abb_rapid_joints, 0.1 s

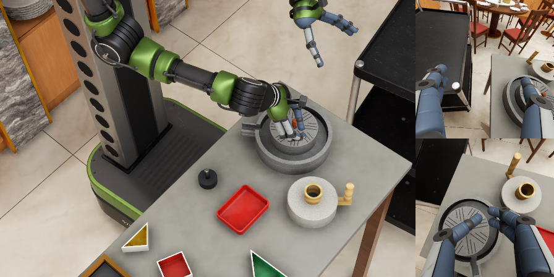R joints -11 8 80 47 -71 62, 592 -35 154, 49 16 -86, 32 -95 0, 9, tips 0 -13 143, 12 13 145, -12 13 145. L joints 17 -14 100 67 -66 29, 540 217 210, 85 -7 -52, -6 -100 3, 126, tips 0 75 145, 12 -74 147, -12 -74 147. Torso joints 816. Base. Camera 1087 -926 1624, -38 42 -83, 80 60 -6
T_ROB_R: MoveAbsJ [-11.0,8.3,80.3,46.6,-71.4,62.1], vmax, fine, tool0;
T_ROB_R: g_MoveTo 9.0;
T_ROB_R: Set_thumb [0.0,-12.7,143.0];
T_ROB_R: Set_index [11.5,13.4,144.9];
T_ROB_R: Set_middle [-11.5,13.3,145.0];
T_ROB_L: MoveAbsJ [16.8,-14.0,100.2,67.2,-66.0,28.8], vmax, fine, tool0;
T_ROB_L: g_MoveTo 126.1;
T_ROB_L: Set_thumb [0.0,75.2,145.4];
T_ROB_L: Set_index [11.5,-74.1,146.5];
T_ROB_L: Set_middle [-11.5,-74.1,146.5];
Set_torso [816.3];
Set_base [0.0,0.0,0.0];

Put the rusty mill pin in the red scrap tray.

T_ROB_R: MoveAbsJ [-15.5,5.4,83.9,46.7,-72.8,62.5], vmax, fine, tool0;
T_ROB_R: g_MoveTo 18.9;
T_ROB_R: Set_thumb [0.0,-18.3,145.4];
T_ROB_R: Set_index [11.5,17.9,146.6];
T_ROB_R: Set_middle [-11.5,17.6,146.7];
Set_base [-0.1,0.0,0.0];
